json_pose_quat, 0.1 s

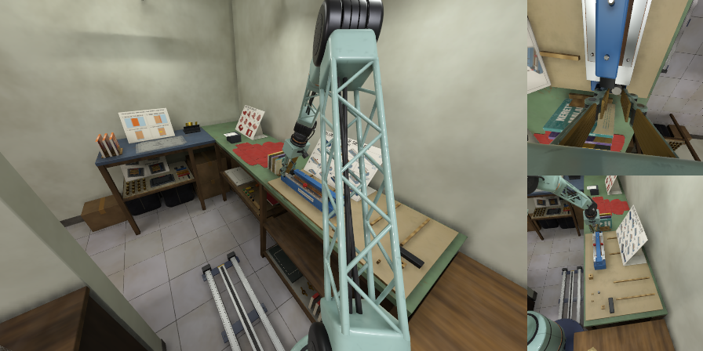R 794 -470 81, 35 -1 -94, 1 100 0, 31. Base. Camera 56 162 648, 72 -45 -53, -53 -85 0
{"arm": {"position": [0.794, -0.470, 0.081], "rotation": [0.177, 0.006, 0.984, -0.003], "gripper": 0.031}, "base": [0.000, 0.000, 0.000]}

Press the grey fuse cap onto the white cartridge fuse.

{"arm": {"position": [0.794, -0.470, 0.080]}}
